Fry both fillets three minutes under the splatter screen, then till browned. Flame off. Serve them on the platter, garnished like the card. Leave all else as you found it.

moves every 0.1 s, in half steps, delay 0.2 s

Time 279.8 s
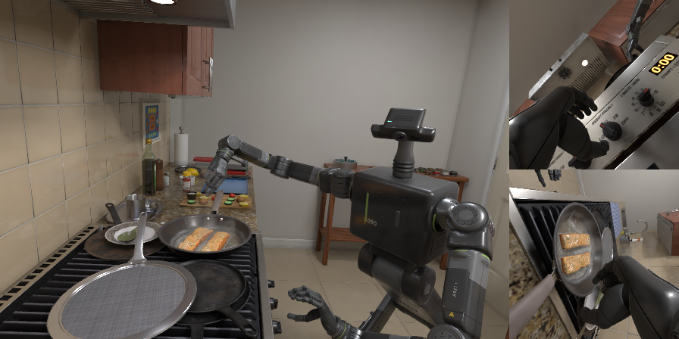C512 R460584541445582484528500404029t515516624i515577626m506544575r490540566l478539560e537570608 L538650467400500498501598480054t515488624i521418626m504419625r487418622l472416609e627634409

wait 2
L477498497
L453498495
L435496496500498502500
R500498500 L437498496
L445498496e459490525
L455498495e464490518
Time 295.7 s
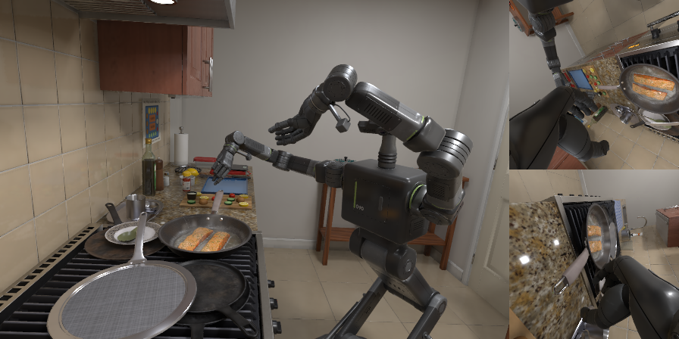C512 R463584585445582485525500403029t515516624i515577626m506544575r490540566l478539560e543570646 L517519474411541518461450422054t515488624i521419626m504418625r487418622l472416609e615520436

B459442491
B457441491
B456440491
B455438491
B456437491
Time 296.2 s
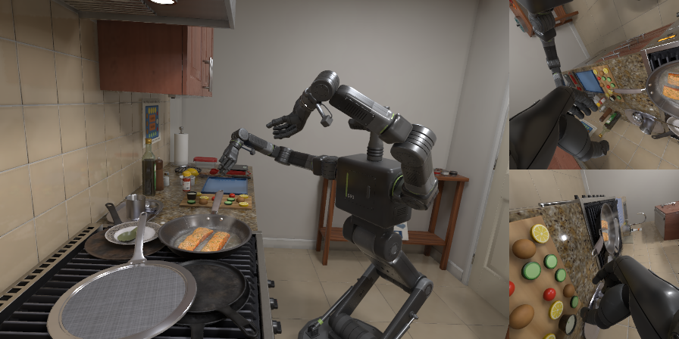C512 R467584626444582487522500402029t515516624i515577626m506544575r490540566l478539560e548570684 L517519513411542521459450424054t515488624i521419626m504418625r487418622l472416609e615521472

B455436491
B454436491
B454436491
B454436491
B455438491
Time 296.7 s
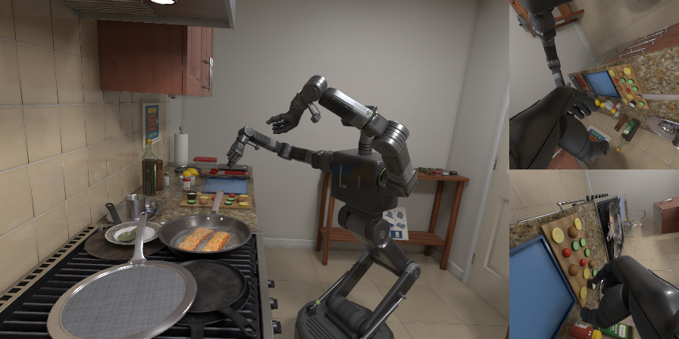C512 R473584671444582489519500402029t515516624i515577626m506544575r490540566l478539560e556570726 L519519556412542524456450425054t515488624i521419626m504418625r487418622l472416609e616521512

B456439491
B458441491
B459443492
B461446492
B463448493
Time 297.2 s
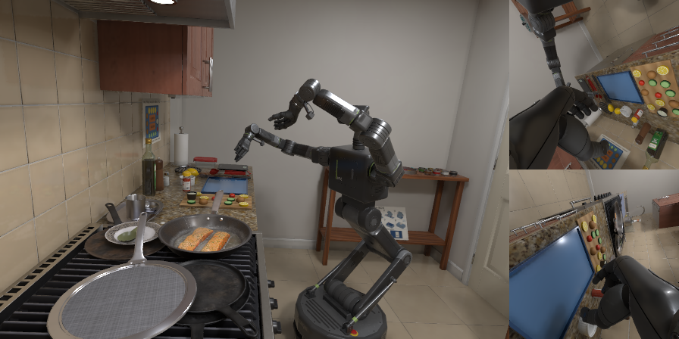C512 R480584715443582490516499401029t515516624i515577626m506544575r490540566l478539560e565570767 L524519599413541526454450426054t515488624i521419626m504418625r487418622l472416609e618521551

B465451493
B468455493
B471459494
B473462495
B476466495
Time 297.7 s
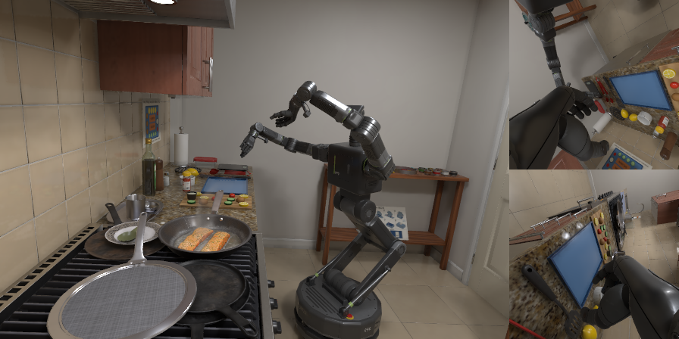C512 R487584750443582492513499401029t515516624i515577626m506544575r490540566l478539560e573570801 L528519633414541528452450428054t515488624i521419626m504418625r487418622l472416609e621521584

B479471495
B482475496
B486480498
B490485498
B493490498
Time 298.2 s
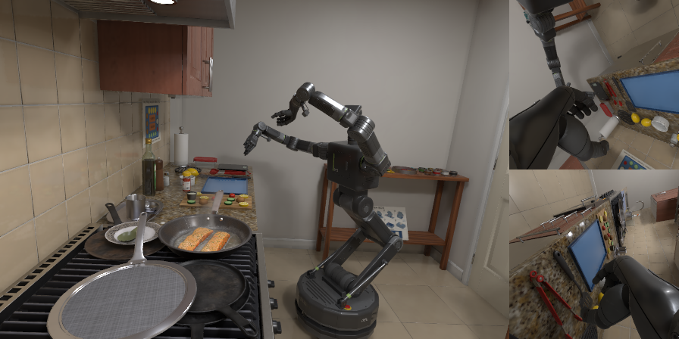C512 R492584771443582493512499401029t515516624i515577626m506544575r490540566l478539560e579570822 L530519653414541530451450428054t515488624i521419626m504418625r487418622l472416609e623521604

B496495499
hold
hold
hold
hold
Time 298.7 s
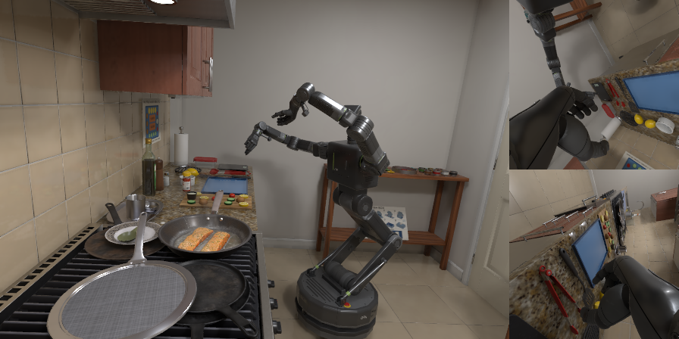C512 R493584775443582493512500401029t515516624i515577626m506544575r490540566l478539560e581570828 L531519658414541530451450428054t515488624i521419626m504418625r487418622l472416609e624521610

R502498502
hold
hold
hold
hold
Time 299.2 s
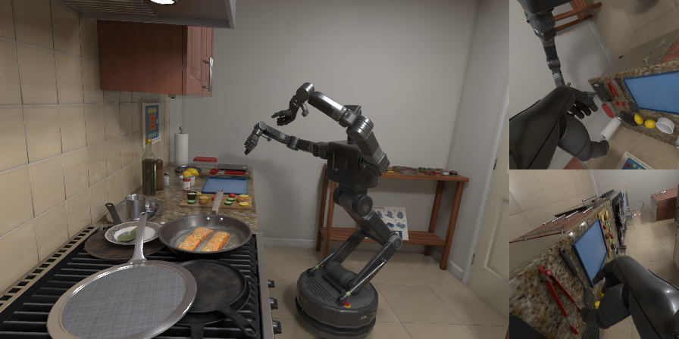C512 R493584775443582493511500401029t515516624i515577626m506544575r490540566l478539560e581570828 L531519658414542530451450429054t515488624i521419626m504418625r487418622l472416609e624521610

hold
Re497510496
hold
Re493522495 Le498502500
Re493524493
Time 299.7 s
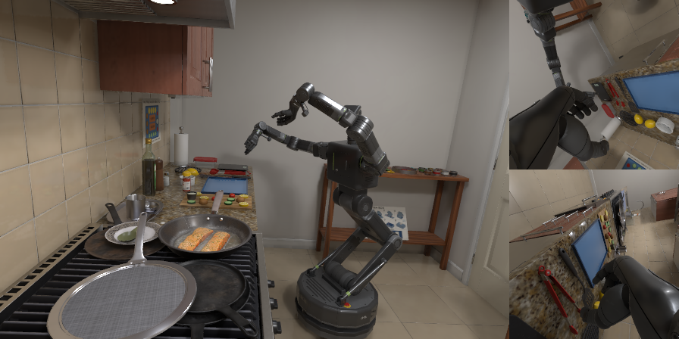C512 R493584775443582493511500401029t515516624i515577626m506544575r490540566l478539560e581570828 L531519658414542530451450428054t515488624i521419626m504418625r487418622l472416609e624521610

Re491528491 L504498499
Re491526491
Re488526490
Re486532486
Re481538481
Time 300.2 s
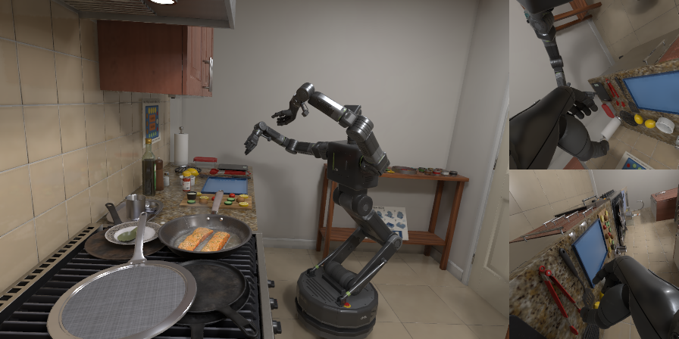C512 R493584775443582493512500401029t515516624i515577626m506544575r490540566l478539560e579576826 L531519658414541530451450428054t515488624i521419626m504418625r487418622l472416609e623521610

Re478544475
Re475548470
Re474548466
hold
hold
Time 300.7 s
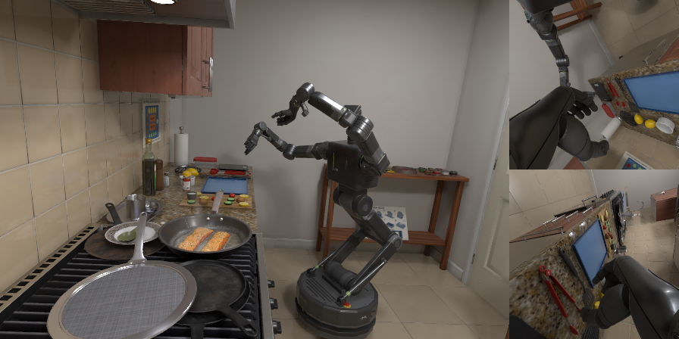C512 R493584775443582493512499401029t515516624i515577626m506544575r490540566l478539560e574585821 L531519658414541530451450428054t515488624i521419626m504418625r487418622l472416609e623521610

hold
R503500495
R504522473t500496500i500504500
R504546447
R506566422500502500500
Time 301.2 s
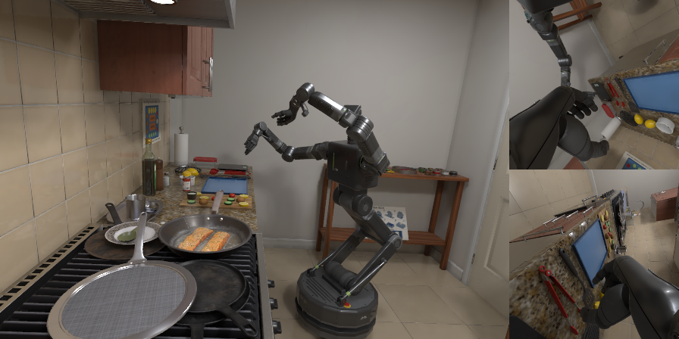C512 R493584775443582493511500401029t515516624i515577626m506544575r490540566l478539560e572589819 L531519658414541530451450428054t515488624i521419626m504418625r487418622l472416609e623521610

R507572414
R506578410500502500500
R506576412
R506564424500502502500
R505550441
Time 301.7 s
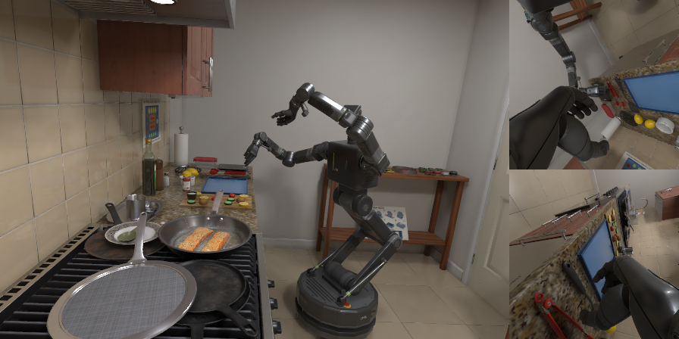C512 R493602756443582494510500400034t515513624i515581626m506544575r490540566l478539560e573598815 L531519658414542530451450428054t515488624i521419626m504418625r487418622l472416609e623521610

R505528465
hold
hold
hold
hold
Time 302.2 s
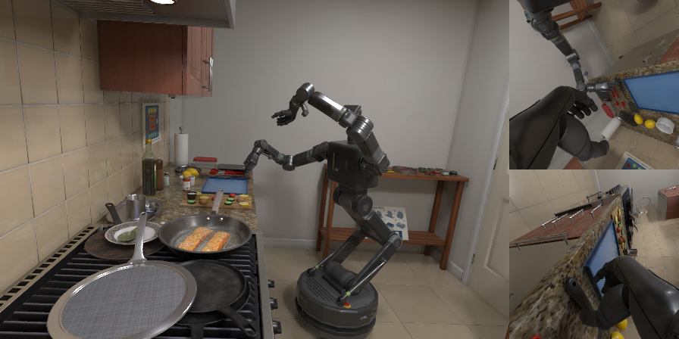C512 R494611746443582495509500400034t515513624i515581626m506544575r490540566l478539560e572605811 L531519658414541530451450428054t515488624i521419626m504418625r487418622l472416609e623521610

R502512500500502500500
R502526498
R502532498500502500500
R502524498500502500500
R502514498
hold
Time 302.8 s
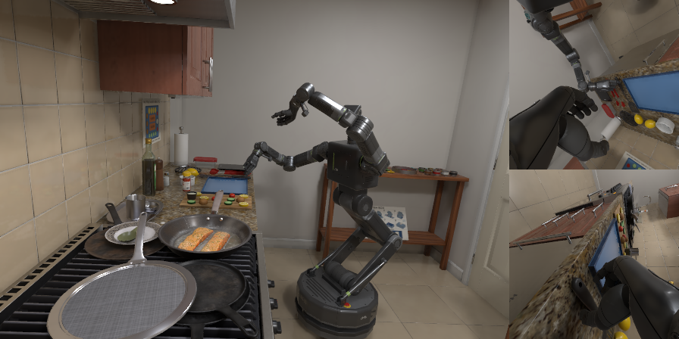C512 R494615746443582495508500400034t515513624i515581626m506544575r490540566l478539560e573606811 L531519658414541530451450428054t515488624i521419626m504418625r487418622l472416609e623521610

hold
hold
R504498499
R504502499
R502506500
R502508500
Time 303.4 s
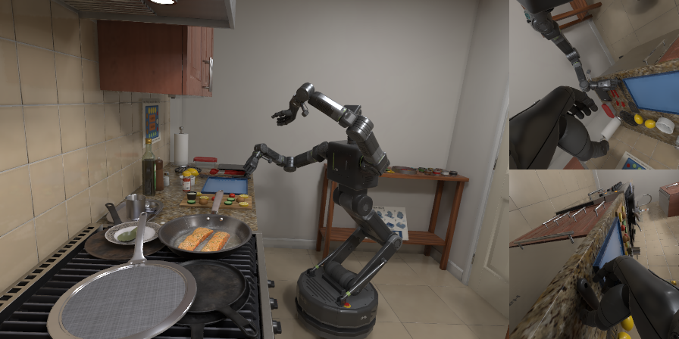C512 R494617746443582496508500400034t515513624i515581626m506544575r490540566l478539560e574607811 L531519658414541530451450428054t515488624i521419626m504418625r487418622l472416609e623521610

R502508500
R504508499
R502496500
R502496500
Ri501500500
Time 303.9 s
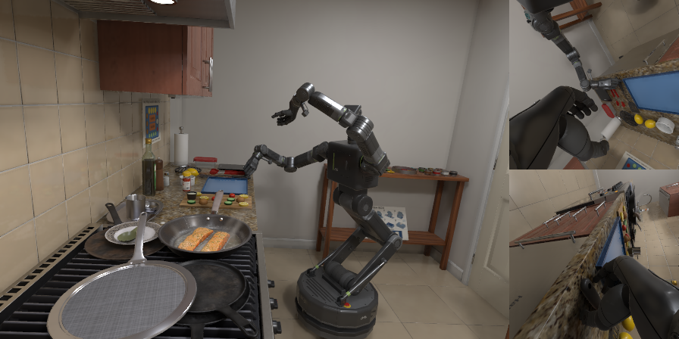C512 R494619746442582496507500400034t514513624i514581626m506544575r490540566l478539560e575608812 L531519658414541530451450428054t515488624i521419626m504418625r487418622l472416609e623521610

hold
hold
hold
Rt500502500i500498500
R504498497t500508500i500492500
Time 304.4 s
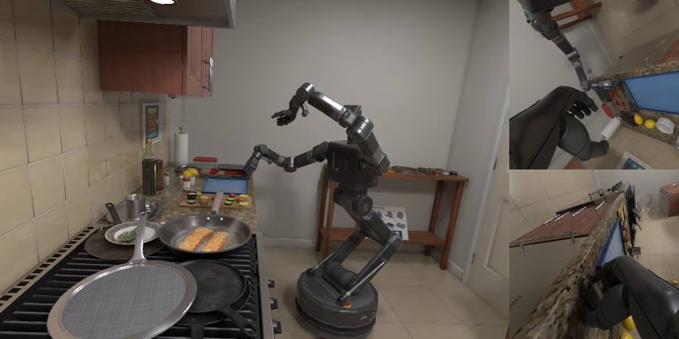C512 R494619746443582496508500400035t515512624i515581626m506544575r490540566l478539560e575608811 L531519658414542530451450428054t515488624i521419626m504418625r487418622l472416609e623521610

Rt500512500i500488500
Rt500511500i500488500
Rt500510500i500487500
Rt500510500i500493500
Rt501504500i501493500
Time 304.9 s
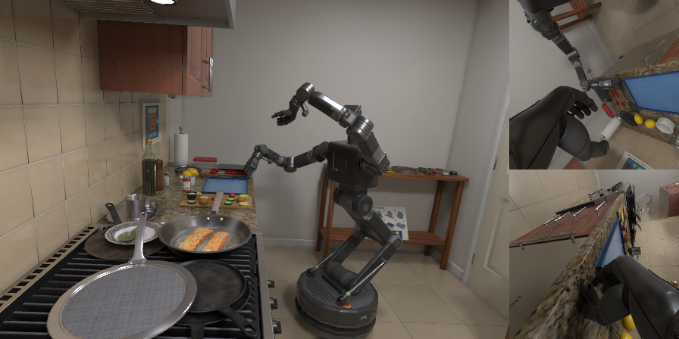C512 R494619746443582496508500400018t515524624i515570626m506544575r490540566l478539560e575608811 L531519658414541530451450428054t515488624i521419626m504418625r487418622l472416609e623521610

Rt501500500i501496499
R502498500t501504498i501490497m500500498r500500498l501500499
Rt501511497i502486496m500500497r500500497l501500497
Rt501515495i502485495m500500497r500500497
Rt501513497i502488497m500500497r500500497l501500497
Rt501511497i502489497m500500497r500500497l501500497
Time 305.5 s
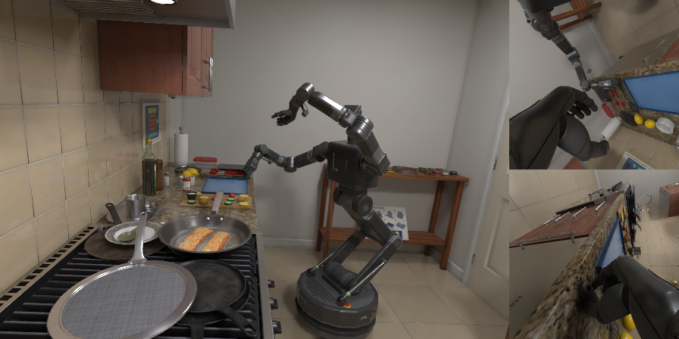C512 R494619746443582496508500400011t515528624i515563625m506544573r490540564l479539558e575608811 L531519658414542530451450428054t515488624i521419626m504418625r487418622l472416609e623521610

Rt501507499i501494499m500500497r500500497
Rm500500497r500500497l500500498
Rm500500497l500501498
Rm500500497r500501498
R516498498
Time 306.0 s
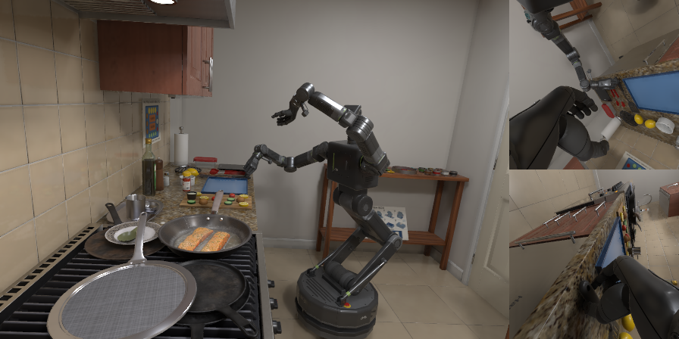C512 R494619746443582496507500400011t515527625i515563626m506544568r490540560l479539554e575608812 L531519658414541530451450429054t515488624i521419626m504418625r487418622l472416609e623521610

R538498498t501509498i501492498m500500498r500501499l500501499
R563498500t501510497i502490497m500501498r500501499
R577498500500502498500t501512497i502489497m500501498r500501498l500501499
R585498501t501513497i502487496l500501499
R587498499t501514496i502486495m500500499r499501498l500501499
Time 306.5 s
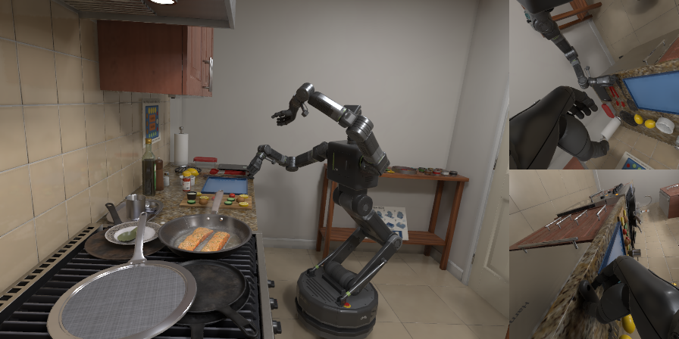C512 R501619746443582496507500400011t515528624i515563626m506545564r490541558l479541552e578607815 L531519658414542530451450428054t515488624i521419626m504418625r487418622l472416609e623521610

R579498500t501515496
R567496500m500500499r500501499
R548496499
Rt501510497i502490497
R508498499t501507498i501494498
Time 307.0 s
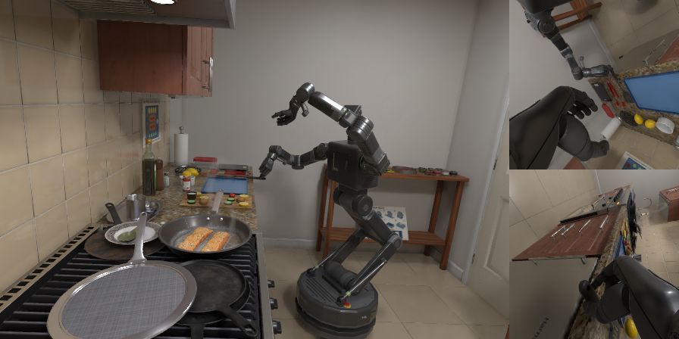C512 R520619746443582496507500400011t515528624i515563625m506545563r490542556l478542551e590605824 L531519658414541530451450428054t515488624i521419626m504418625r487418622l472416609e623521610

Rm500500501r500500501
Rm500499502l501499501
Rt500505499i500495499m500500501
Rt500502500i500498500l500501500
Rt500499500i501500500m500501499r500500499l500501499
Rt500499500i500501500
Rt500498500i500502500m500500499
Rt500498500i500502500
Rt500494500i500506500m500499501r500500501l500499501
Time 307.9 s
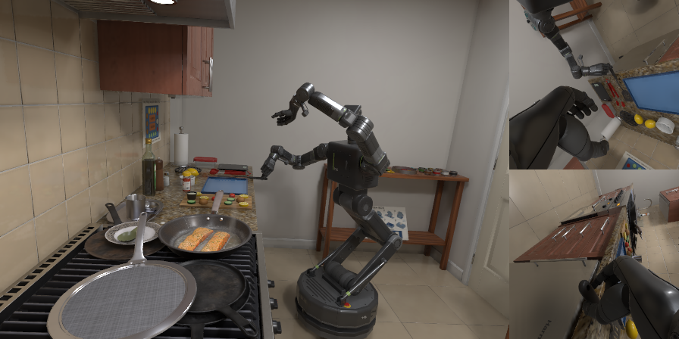C512 R522619746443582496507500400014t515526624i516565626m506545563r490542556l478542551e592606825 L531519658414541530451450428054t515488624i521419626m504418625r487418622l472416609e623521610

Rt500490500i500511500m500499505r500500503
Rt500485500i500515500m500498507r500499504l501497504
Ri500513500m500499507r500498507l501498506
Rm500500506
Rr500499505l500500503
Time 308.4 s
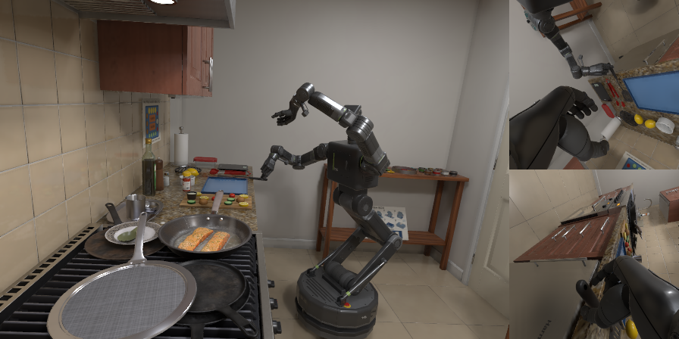C512 R522619746443582496507500400029t515516624i515577626m506544567r490542559l478541553e592606825 L531519658414541530451450428054t515488624i521419626m504418625r487418622l472416609e623521610

Rm500500503l500500502
hold
Rl500500501
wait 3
R502492500
R502464500500498498500
R502438498495498495500
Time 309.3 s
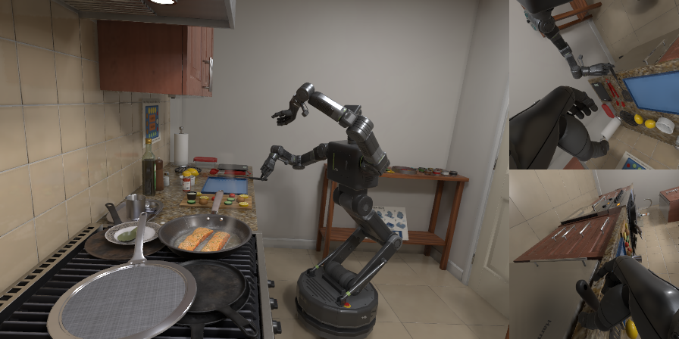C512 R522619746443582496507500400040t515509624i515584626m506543574r491540566l479539559e592606825 L531519658414541530451450428054t515488624i521419626m504418625r487418622l472416609e623521610

R502446498488496486500
R502474500482494475500
R502498502477492469500
R502504500477490469500
R502506500475490470500
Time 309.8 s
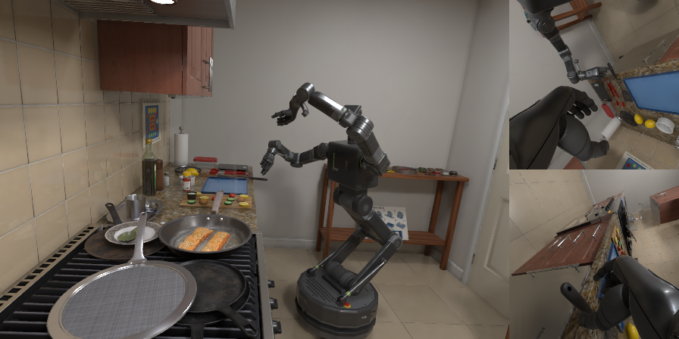C512 R522611746454588487509490401040t515509624i515584626m506543574r491540566l479539559e588602825 L531519658414541530451450428054t515488624i521419626m504418625r487418622l472416609e623521610

R502506500477490469500
R502508500477492469500
R502508500477492469500
R502508500477492469500
R502510500477490471500
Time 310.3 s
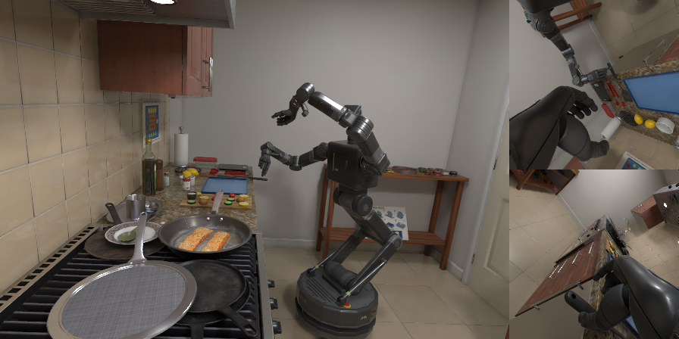C512 R523613745479592466511467406040t515509624i515584626m506543574r491540566l479539559e586607821 L531519658414541530451450428054t515488624i521419626m504418625r487418622l472416609e623521610

R502508498482492475500
R504506497487494482500
R504500499493498491500
R504498499
hold
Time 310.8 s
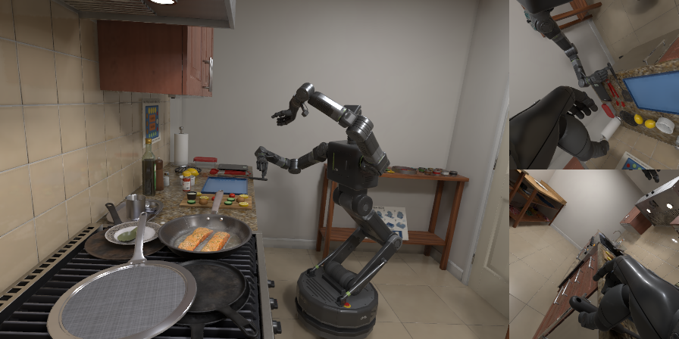C512 R524615744501587451509451413040t515509624i515584626m506543574r491540566l479539559e584612816 L531519658414542530451450428054t515488624i521419626m504418625r487418622l472416609e623521610

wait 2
Rt505503501i500503499m500500501
Rt531519499i501518497m499499515r499499505l500500501
Rt551543486i505537488m497529545r498509535l500499514
Rt548563468i508546480m497581543r493551554l493521540
Rt517570455i510540475m499601513r493596530l481564537
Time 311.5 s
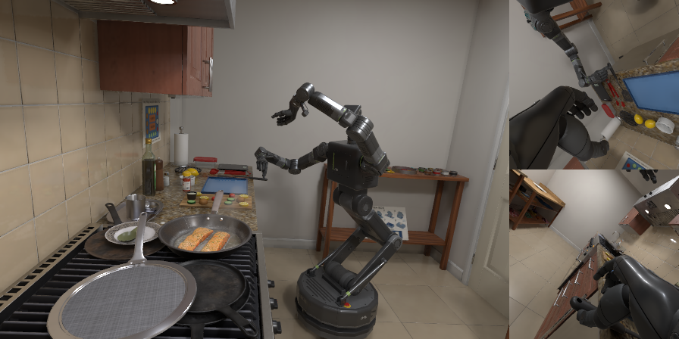C512 R524615744501587450508450414037t525514626i515590625m506542579r490540567l479539559e584612816 L531519658414541530451450428054t515488624i521419626m504418625r487418622l472416609e623521610

Rt490554463i507521484m501575485r495588499l479577512
Rt484530478i503507492l487559486
Rt493510492i501498501m500508494r500513490l497520489
Rt498502499i499482511m500492505r500499500l501506494
Rt502497503i498461511m500468513r501480509l502493504
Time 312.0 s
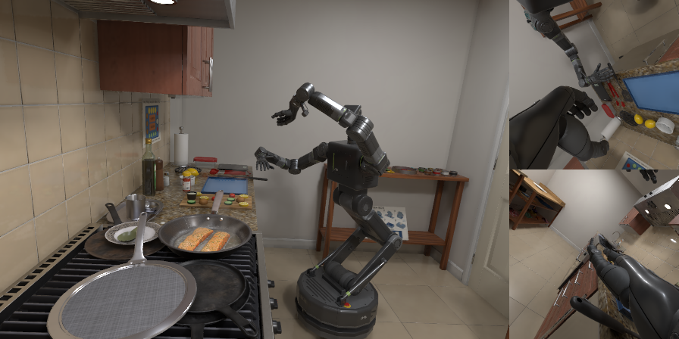C512 R524615744501587450508450414030t562599576i526642599m504647609r483636606l459613594e584612816 L531519658414541530451450428054t515488624i521419626m504418625r487418622l472416609e623521610

Rt503495504i497450503m501448507r503458509l506475509
Rt504495504i498461493m501451496r503451499l507462504
Ri499482494m500472493r502463492l506464496
Ri500493496l503478494
Rm500496498
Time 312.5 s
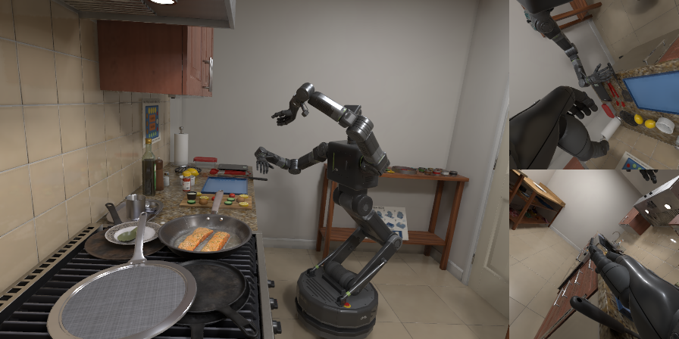C512 R524615744501587450508450414000t563597578i523587609m505596617r486596613l465592599e584612816 L531519658414541530451450428054t515488624i521419626m504418625r487418622l472416609e623521610

Rl501496498
R502510498
R504534497500498500500
R503554495500496498500
R503558495
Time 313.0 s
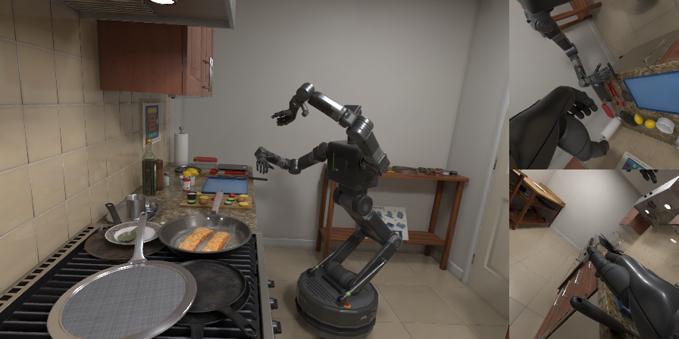C512 R524616744501587450508450414000t564596580i523581605m505584611r487578606l468569591e584612816 L531519658414541530451450428054t515488624i521419626m504418625r487418622l472416609e623521610

R501554496500498500500
R502552498
R502548498
R501540496
R501528496
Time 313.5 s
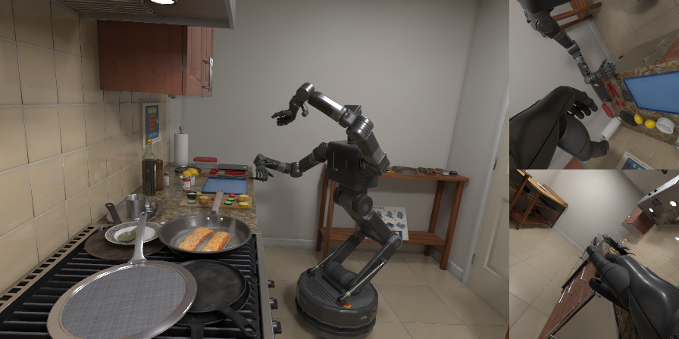C512 R524629744503586450510450414000t564596580i523581605m505584611r487578606l468569591e587618813 L531519658414542530451450428054t515488624i521419626m504418625r487418622l472416609e623521610

hold
hold
hold
hold
hold
Ri499487493m500486492r501487492l502489494
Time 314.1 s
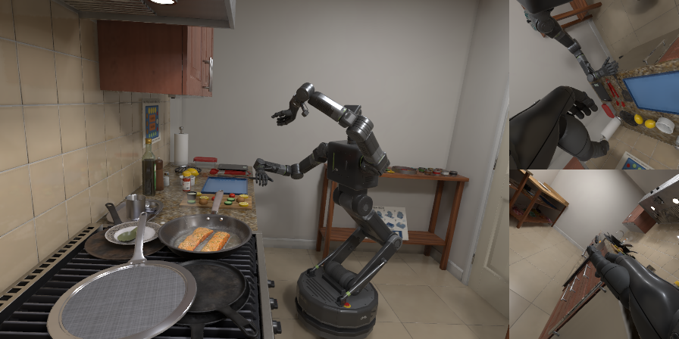C512 R524636743503587450510450414000t564596580i523581605m505584611r487578606l468569591e588620812 L531519658414541530451450428054t515488624i521419626m504418625r487418622l472416609e623521610

hold
Ri500488492m500486492r501487492l501490493
Ri500490491m500488490r500489490l501492492
Ri500491491m500490490r500491490l500501501
Ri500492490m500492489r500492489
Ri500494490m500494489r500494489l499504504
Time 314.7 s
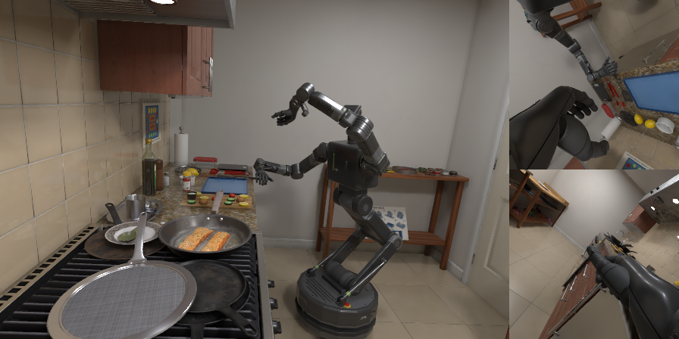C512 R524635743503587450510450414000t564596580i523564595m505566600r488561595l470556582e588620812 L531519658414541530451450428054t515488624i521419626m504418625r487418622l472416609e623521610

Ri500494490m500493489r501494489
Ri500494489m500493488r500494489
Ri500494489m500493488r500494488
Ri500496491m500495490r500497495l500498499
Ri500500499m500500499r500501500l500498498
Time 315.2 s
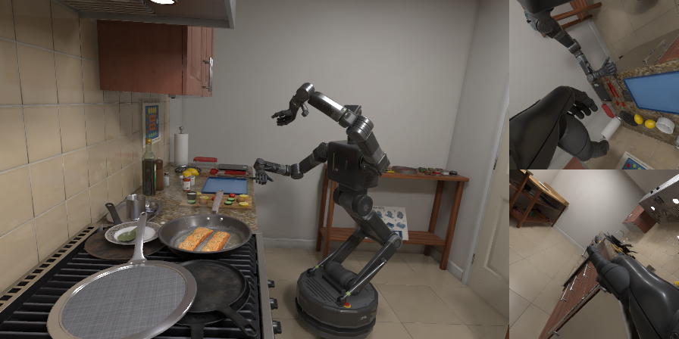C512 R524636743503587450510450414000t564596580i523553578m505553581r488550576l469559585e588620812 L531519658414541530451450428054t515488624i521419626m504418625r487418622l472416609e623521610

Rt498501500i500500499m500500499r500500499
Rt497501500i500500499m500500499r500500499l501498498
Rt497502499i500500499m500500499r500500499l501498498
Rt497502499i500500498m500500498r500500499
Rt496502499
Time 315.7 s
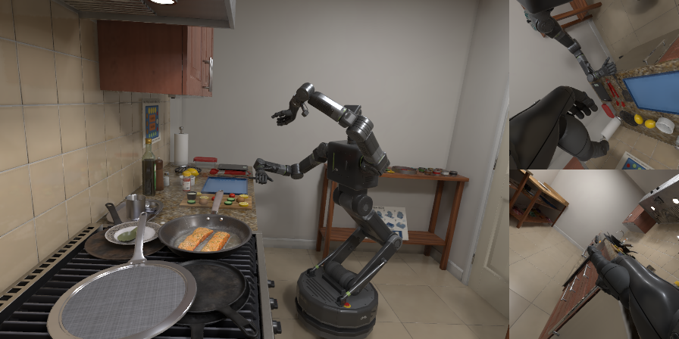C512 R524636743503587450510450414000t563597580i523549571m505549573r488547570l470556583e588620812 L531519658414541530451450428054t515488624i521419626m504418625r487418622l472416609e623521610

hold
Ri500500498m500500498r500500499l500499499
R502494500t497501500i500500499m500500499l500498498
R502478500i500500499m500500499r500500499l500498498
R502456498i500500499m500500499r500500499l500498498
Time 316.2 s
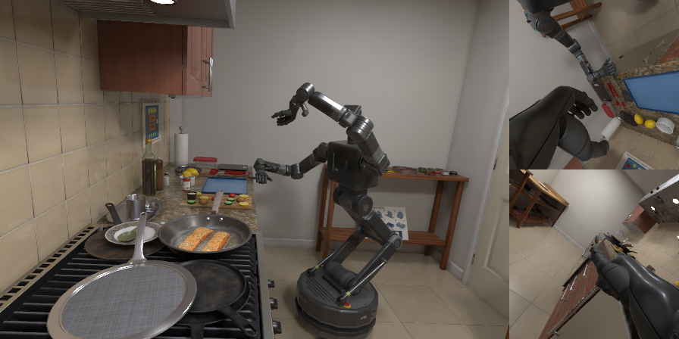C512 R524636743503587450510450414000t558599578i523549568m505549571r488547569l470554581e588620812 L531519658414541530451450428054t515488624i521419626m504418625r487418622l472416609e623521610

R503438495496500501500i500500498m500500497r500500498
R504430489492500501500i500500498
R507426479480502501500t499500499
R507428469470504501500l500499498
R510430462462504502500r500500499
